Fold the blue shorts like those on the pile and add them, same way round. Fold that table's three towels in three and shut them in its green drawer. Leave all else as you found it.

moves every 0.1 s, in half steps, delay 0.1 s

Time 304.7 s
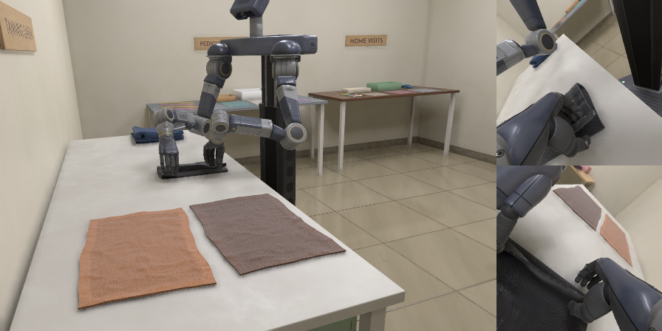C517 R418617626495600499535501406036t515522624i521573625m504572625r488573621l472574609e435586718 L464617642500600500535500406036t515479624i521428626m504427625r488427622l473425609e543584628

R513498470 L513498470
R512498471 L512498471
R511498476 L511500476e508490486
R510496480 L509498479
R508494483 L509494482
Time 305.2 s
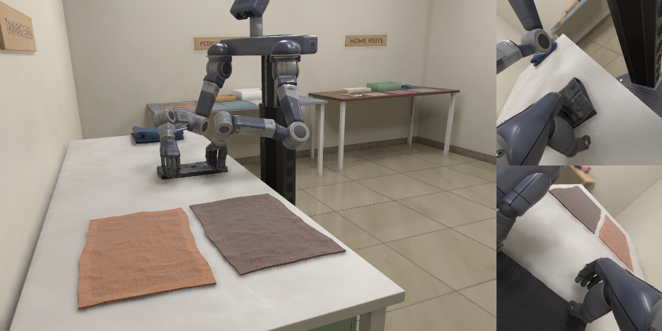C517 R421617618495600499535501406036t515522624i521573625m504572625r488573621l472574609e434584713 L467617634500600500535500406036t515479624i521428626m504427625r488427622l473425609e545582626

R508488483 L508488483
R507482485 L507482485
R505474486 L505476486
R506470489 L506472489
R507466490 L506468492
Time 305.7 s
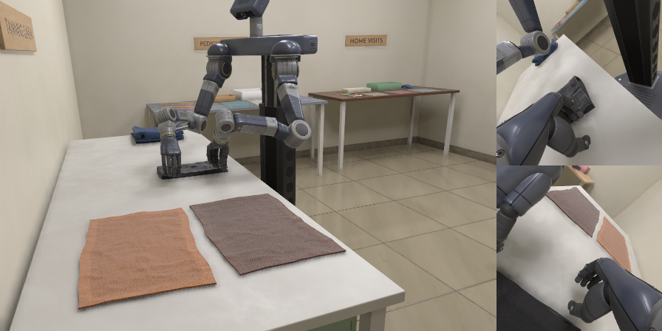C517 R423612613495600499535501406036t515522624i521573625m504572625r488573621l472574609e433581708 L469612629500600500535500406036t515479624i521428626m504427625r488427622l473425609e545580623

R504462491 L503464492
R502468497 L504468495
R501476498 L501478498
R502486501 L502488501
hold
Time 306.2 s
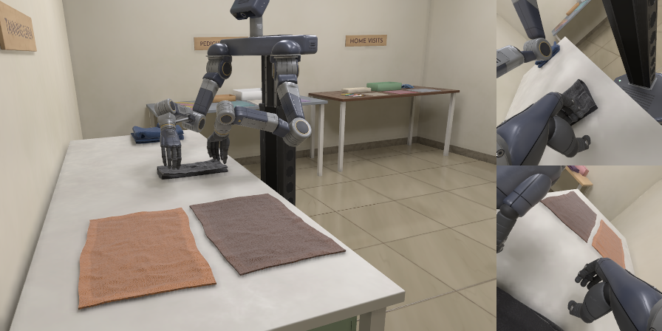C517 R424605611495600499535500406036t515522624i521573625m504572625r488573621l472574609e431579706 L470605627500600500535500406036t515479624i521428626m504427625r488427622l473425609e545578620

L502498501
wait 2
L500500503
hold
L498500503
hold
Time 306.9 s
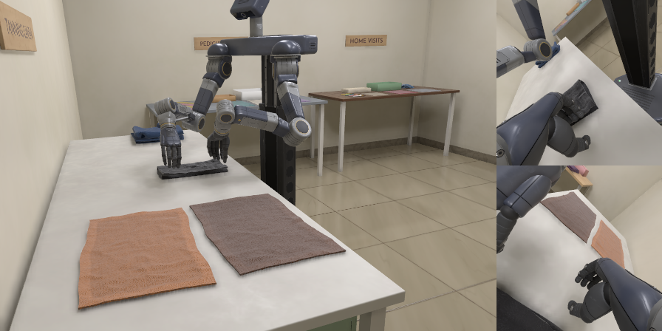C517 R424604611495600499535500406036t515522624i521573625m504572625r488573621l472574609e431579706 L470604627500600500535500406036t515479624i521428626m504427625r488427622l473425609e544578620

hold
hold
B500502500
B502506500
B505512500
B508519500
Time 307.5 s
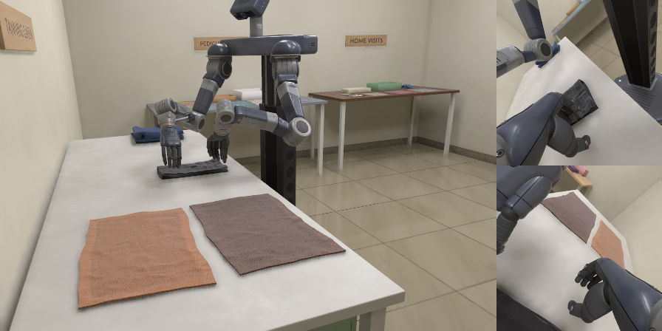C517 R425604610495600498535500406036t515522624i521573625m504572625r488573621l472574609e432579703 L470604626500600500535500406036t515479624i521428626m504427625r488427622l473425609e545578617

B510526500
B512532500
B513537500
B515542500
B518547499
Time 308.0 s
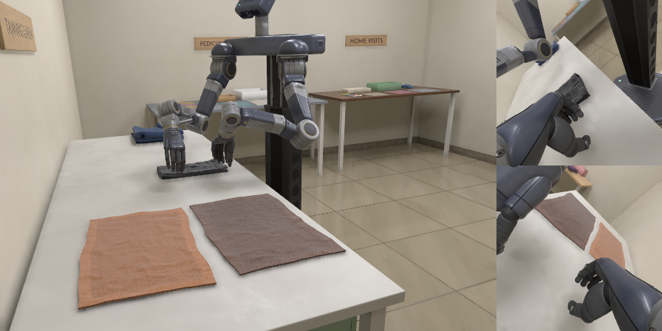C517 R432604594495600498535500406036t515522624i521573625m504572625r488573621l472574609e441579686 L478605610500600500535500406036t515479624i521428626m504427625r488427622l473425609e554578600

B520551499
B521555500
L503500500 B522559500
B523562500
B524564500
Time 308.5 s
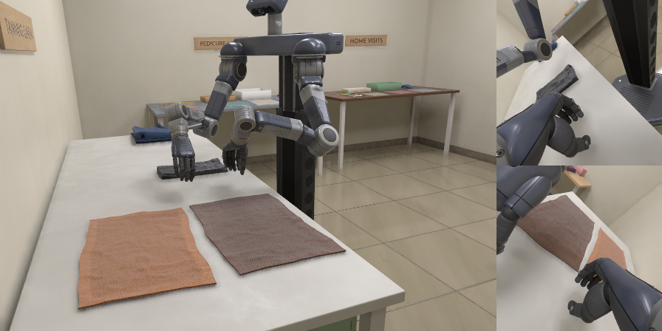C517 R446604565495600499535500406036t515522624i521573625m504572625r488573621l472574609e455579656 L491605581500600500535500406036t515479624i521428626m504427625r488427622l473425609e568578570

B525565500
B525566499
B525567499
B525567500
B525566500
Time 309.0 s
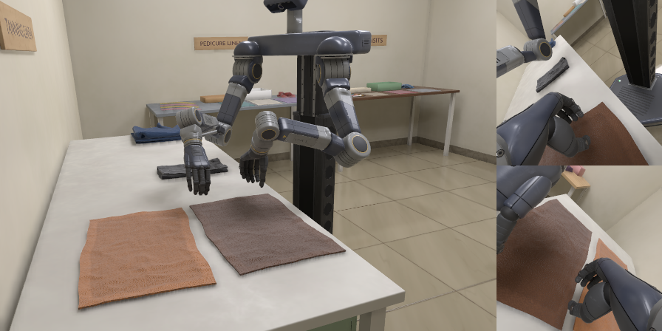C517 R462604530495600499535500406036t515522624i521573625m504572625r488573621l472574609e472579620 L508605545500600500535500406036t515479624i521428626m504427625r488427622l473425609e585578534

B524564500
B523562500
B522559500
B521555499
B519551499
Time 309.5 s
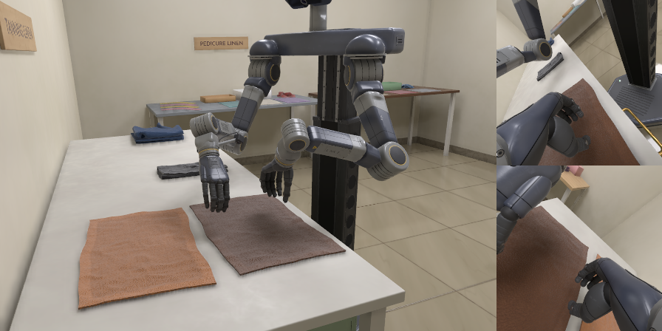C517 R478604496495600499535501406036t515522624i521573625m504572625r488573621l472574609e487579588 L524605512500600500535500406036t515479624i521428626m504427625r488427622l473425609e600578502

B517547500
B516543500
B514537500
B512531500
B510526500
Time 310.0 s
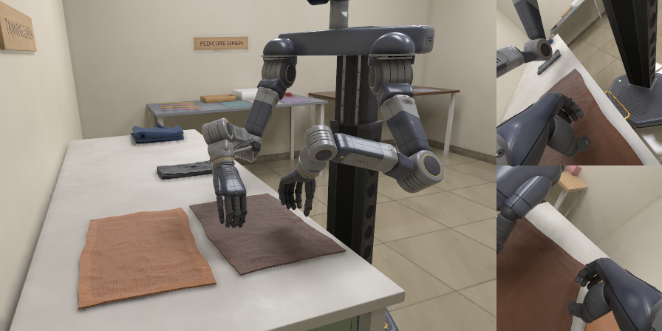C517 R489604473495600499535501406036t515522624i521573625m504572625r488573621l472574609e497579567 L535605489500600500535500406036t515479624i521428626m504427625r488427622l473425609e610578481

B507520500
B505513500
B502506500
hold
hold
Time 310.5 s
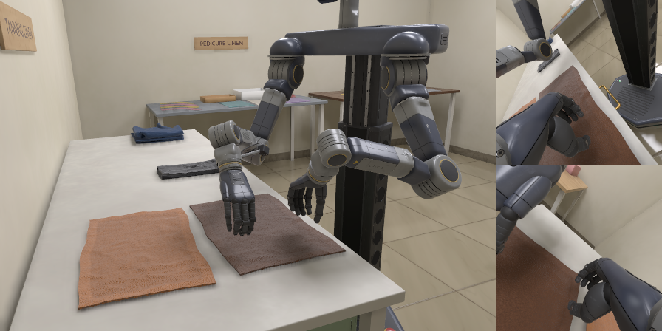C517 R493604466495600499535501406036t515522624i521573625m504572625r488573621l472574609e500579561 L538605482500600500535500406036t515479624i521428626m504427625r488427622l473425609e613578475

hold
hold
R501500498
R504504491 L509504492
R509510479 L516510482
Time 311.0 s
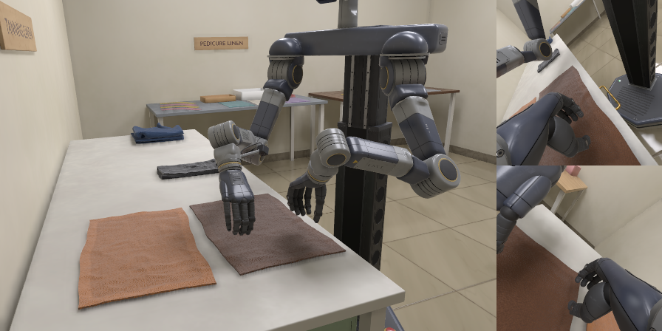C517 R492605466495600499535500406036t515522624i521573625m504572625r488573621l472574609e500579560 L538605482500600500535500406036t515479624i521428626m504427625r488427622l473425609e613578475

R514516465 L525518471
R517522455 L531522463
R519524449 L534524458e528486489
R517524450 L533524457e530478483
R515518461 L527518465500498500500e520486490
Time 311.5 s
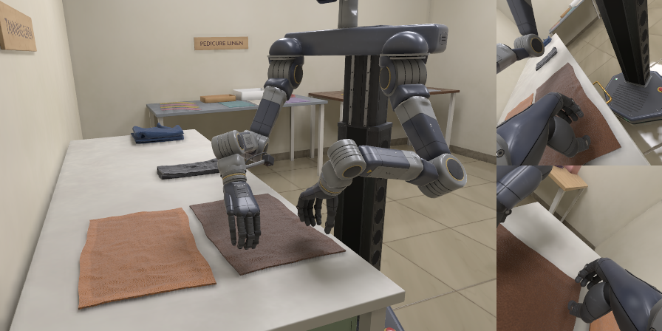C517 R496610454495600499535501406036t515522624i521573625m504572625r488573621l472574609e501573551 L546610472500600500535500406036t515479624i521428626m504427625r488427622l473425609e620576474

R509512474497498500500 L520512477
R503506490 L510506490
L503500500
R500498503
hold
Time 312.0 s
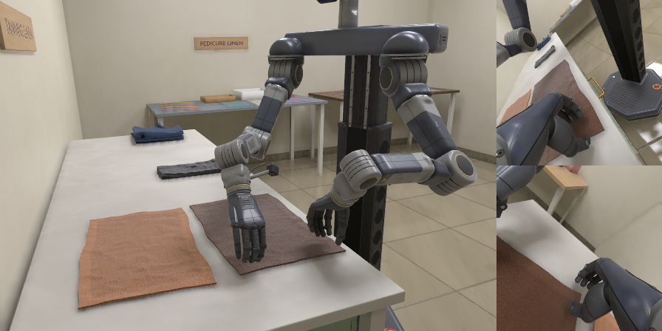C517 R498613449495600498536500407036t515522624i521573625m504572625r488573621l472574609e502571549 L549613467500600500535501407036t515479624i521428626m504427625r488427622l473425609e622575474

hold
hold
hold
R499498504
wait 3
R501512506 L499514504
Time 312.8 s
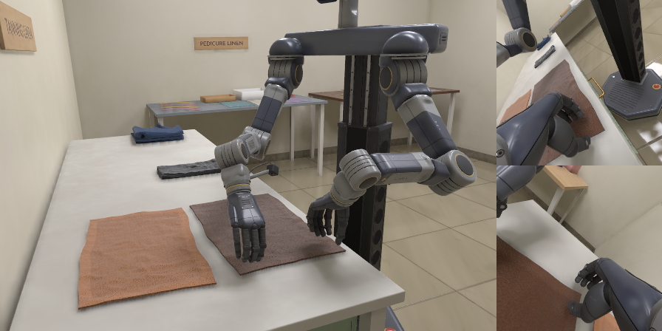C517 R498613449495600498535500407036t515522624i521573625m504572625r488573621l472574609e502571549 L549613467500600500535500407036t515479624i521428626m504427625r488427622l473425609e622575474

R501526506 L498528506498500499500
R501534506 L498532506
R500530503500502500500 L499528504
R500518503 L500518503
R500504503500500500500
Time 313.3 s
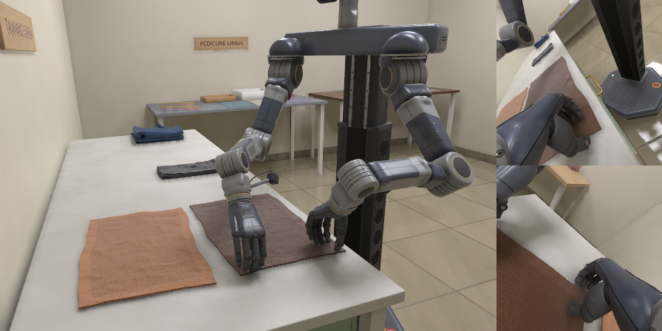C517 R498620449495600499535500406036t515522624i521573625m504572625r488573621l472574609e503572549 L549620468500600500535500406036t515479624i521428626m504427625r488427622l473425609e621577476

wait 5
Rt500499500
hold
hold
hold
R500500503 L500500503
R499502504 L500502503
R499502504t500501500
R500502503 L499502502
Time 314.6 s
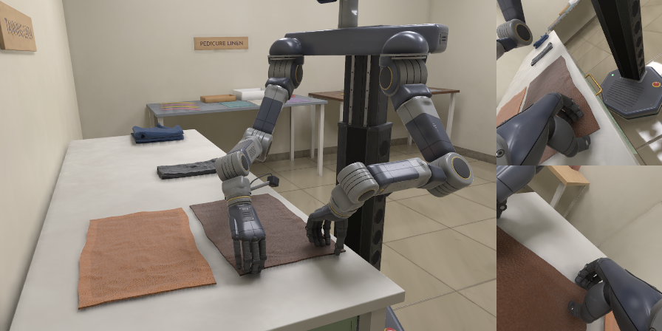C517 R498621449495600499535500406036t515522624i521573625m504572625r488573621l472574609e503572550 L549621468500600500535500407036t515479624i521428625m504428625r488427622l473425609e621577476

R500504503
hold
R499504502t500500501 L502502501i500499500
L500504500
hold
hold
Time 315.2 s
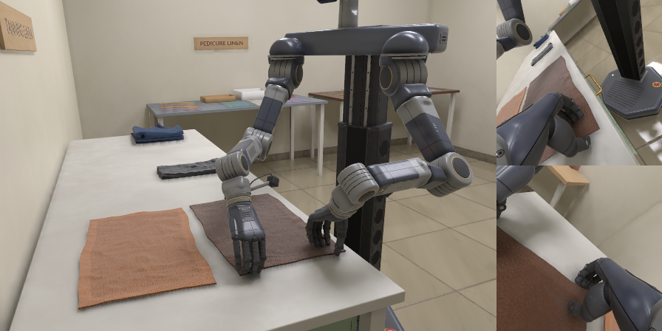C517 R498621449495600499535500406036t516521625i521573625m504572625r488573621l472574609e503572549 L549621468500600500535500406036t515479624i521428625m504428625r488427622l473425609e621577476

Rt499500500
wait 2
R499506504t499506500i500495500m500496500r500496500l500495500 L500502503t500495500i500504500m500505500r500505500l500504500
R500506507 L498502506i500505500
R498504509i500495500m500496500r500496500l500495500 L497504508m500505500r500505500l500504500
R497506510t500507499i500494500m500496500r500496500l500495500 L498504506t500496500i500505500m500505500r500505500l500505500
R497506508t500507499m500496500r500496500l500495500 L498502506t500496500i500504500m500504500r500505500l500505500
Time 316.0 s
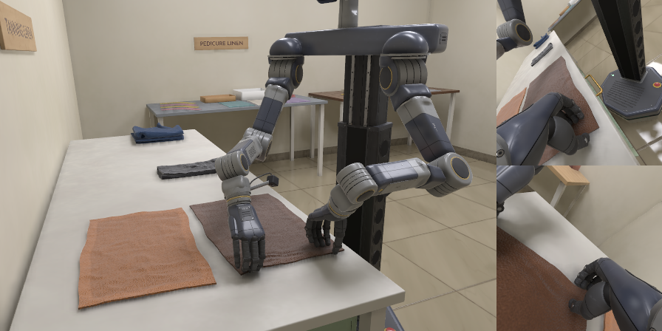C517 R498621450495600499535500406026t515526625i521567626m504568625r488568621l472569609e503573550 L548621469500600500535500406026t515474624i521433625m504433625r488433622l473430609e621578477

R498506509i500494500m500496501r500496500l500495500 L498504506t500496500i500504500m500504500r500505500l500505500
R498504509i500494500m500495500r500496500l501495500 L498504506t500496500i500504500m500505500r500505500l500505500
R498504509t500504500i500494500m500495500r500496500l501495500 L498504506t500496500i500504500r500505500l500505500
R498506509i500494500m500494500r500496500l500495500 L498504506t500496500i500504500m500504500r500505500l500506500
R498506509t500503501i500494500m500495500r500496500l500495500 L500504507t500496500i500504500m500504500r500505500l500506500
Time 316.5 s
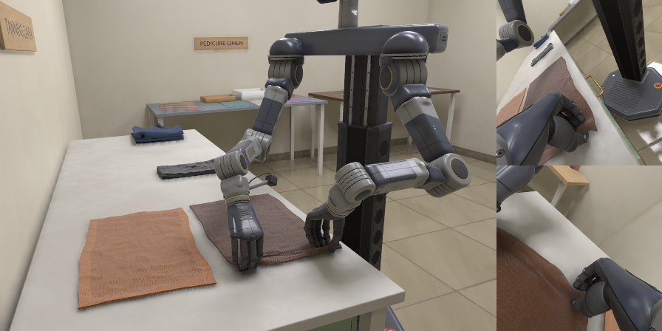C517 R497621452495600498535500406011t515533624i521558626m504560625r488562621l473561609e503574551 L548621470500600500535500407013t515468624i521440625m504440625r488441622l472438609e621578477

R498506509t500503501i500494500m500495500r500496500l500495500 L500504507t500495500i500504500m500504500r500505500l500506500
R497506510t500503500i500493499m500494499r500496500l500495500 L498504506t500495500i500503501m500504501r500505500l500506500
Rt500505500i500493499m500495500r500496500l500495500 L499506504t500495500i500503501m500504501r500505500l500506500
R500508507t500505500i500492498m500495500r500496500l500495500 Lt500495500i500504501m500504501r500505500l500506500
Rt500506500i500497499m500495500r500496500l500495500 L500506503t500493500i500505500m500505500r500505500l500505500
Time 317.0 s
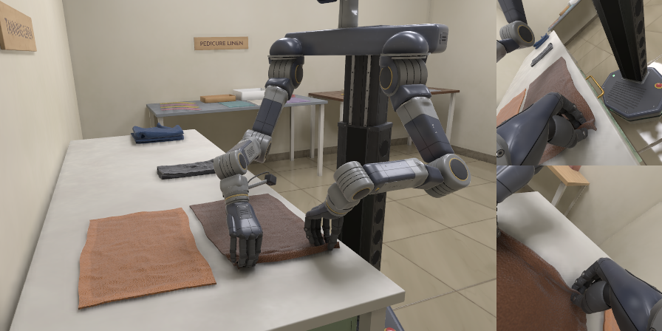C517 R497621453495600498535500406002t515536625i522553627m504554626r488556621l472553609e503575552 L547621472500600500535500406004t515464625i521446626m504445626r488449622l472448610e621579478

Rt500502499m500494499r500496500 Lt500497499i500506499m500506500r500505500
Rt500505499i499495499m500498499r500494500 L502506501i500507498m500506499
R500508507t501522492i498487495m500494496r500493500 Lt500493498i500503499m500502499
Rt504537483i497479490m501491494 Lt502476492i499510496m500504497
Rt506546474i497472486m501487493 Lt504460483i498518492m501508495
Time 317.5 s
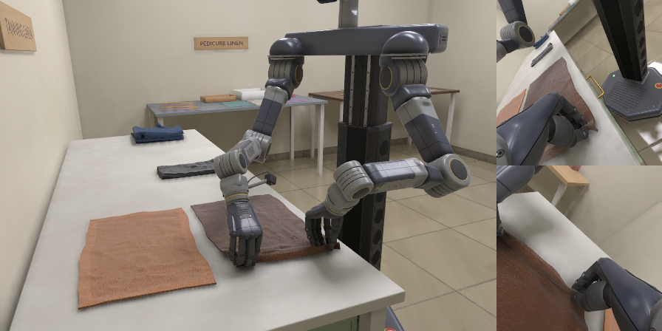C517 R497621453495600498535500406000t515538625i521553626m504552626r488548622l472549609e503575553 L547621472500600500535500406002t515465626i521449626m504448626r488453622l472451610e621579478

R500506503m501487493 L502504501t506452473i497524487m501512493
hold
Lt506453473i498525487
R499502504 L500500503
R499492504 L500490503
R498478506 L499476504m500513493
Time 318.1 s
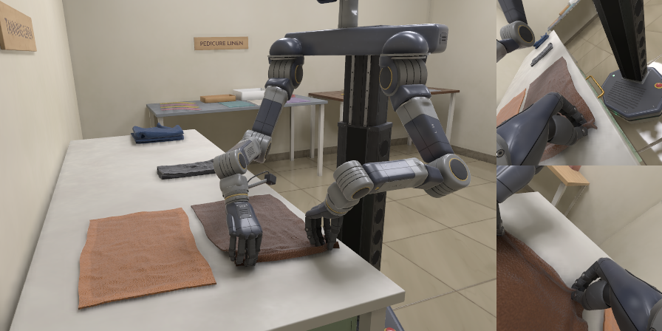C517 R497620453495600498535500406000t516540625i522553627m506552626r488547622l472549609e503575553 L547620472500600500535500406000t515462625i521447626m505448626r488453622l472451610e621579477

R496464509 L497464508
R496458512 L496458512
R495458514 L496458515t506454473i497528486
R491460518498498499500 L494460518498502499500
R489462522 L491462521e495486481
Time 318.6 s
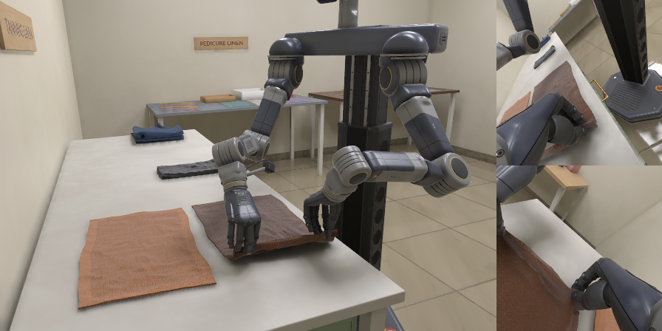C517 R495611455495600498535500406000t516540625i522553627m506552626r488547621l472549609e501575554 L546610474500600500535500406000t516462625i521447626m501449625r488453622l472451610e619577475

R488464526496500499500 L489464527497500498500m504512494e499478474
R485466529 L490466530e498478476
R486470532494500498500 L489470534496500499500e492486484
R483474535492500497500 L488476536494500498500m500513493
R482478537491500496500 L487480538494500498500
